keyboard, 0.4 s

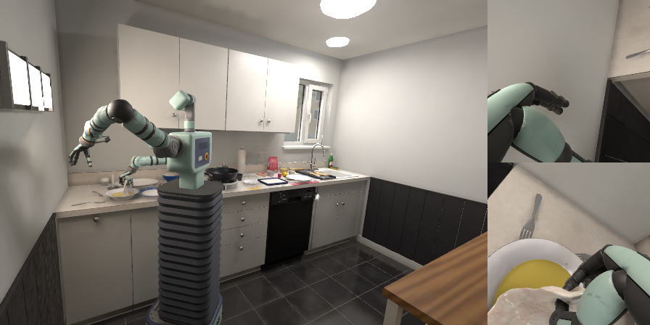R -835 491 1613, 5 100 -7, -100 5 -6, 0, tips 14 26 91, 17 36 89, 6 38 52. L -792 244 1130, 0 100 0, 98 0 -21, 81, tips 13 10 103, 18 -89 104, 3 -89 105. Base. Camera 576, 1 17 99, 100 -5 0

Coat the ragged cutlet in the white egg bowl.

R> a29 f52 k6
